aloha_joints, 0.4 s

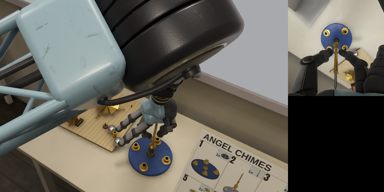R joints 70 58 39 100 -55 42 -109, 567 -454 150, 0 -1 -100, -31 95 -1, 18, tips 0 -21 176, 30 125 157, 0 20 178, -30 125 157. Torso joints 638. Camera 24 -406 852, 72 1 -70, 10 -99 9
[1.219, 1.021, 0.687, 1.747, -0.956, 0.733, -1.900, 0.12, 0.000, -0.021, 0.176, 0.030, 0.125, 0.157, 0.000, 0.020, 0.178, -0.030, 0.125, 0.157, 0.638]

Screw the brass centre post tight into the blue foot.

[1.304, 1.088, 0.823, 1.747, -1.091, 0.827, -2.452, 0.12, 0.000, -0.021, 0.176, 0.030, 0.124, 0.157, 0.000, 0.020, 0.177, -0.030, 0.125, 0.157, 0.637]
